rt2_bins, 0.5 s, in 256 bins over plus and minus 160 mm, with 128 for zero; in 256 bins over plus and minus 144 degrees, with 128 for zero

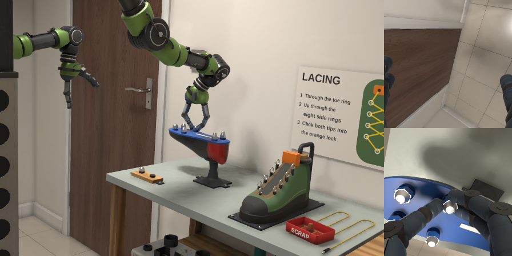R 607 -146 960, 1 -2 -100, 52 -85 2, 8, tips 0 -14 145, 12 9 145, -12 14 146. L 363 264 1036, 53 8 -85, -84 -13 -53, 126, tips 0 75 145, 12 -74 147, -12 -74 147. Base. Camera -591 -1384 1287, 68 71 -19, 73 -68 6

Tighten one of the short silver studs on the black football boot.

0 128 127 129 128 128 75 255 128 125 129 128 130 129 128 130 129 128 128 128 128 128 128 0 128 128 128 128 128 128 128 128 128 128 128 128
